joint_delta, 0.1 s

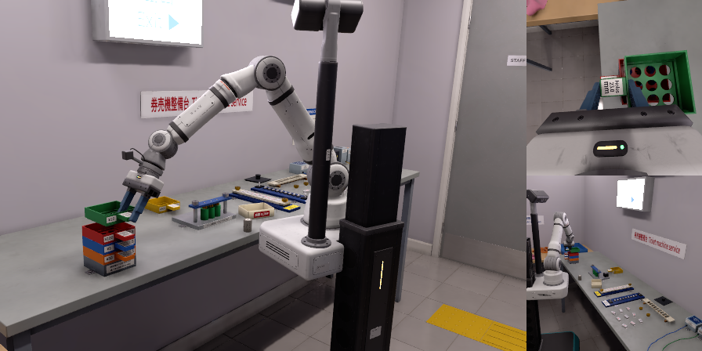R joints -77 30 100 -138 -25 -66, 145 645 164, -17 54 -83, 95 30 0, 48. Torso joints 512. Base. Camera -1088 1024 576, 81 -54 -22, -55 -84 4

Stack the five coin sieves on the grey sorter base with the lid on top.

R489512488502503509488 B500500500
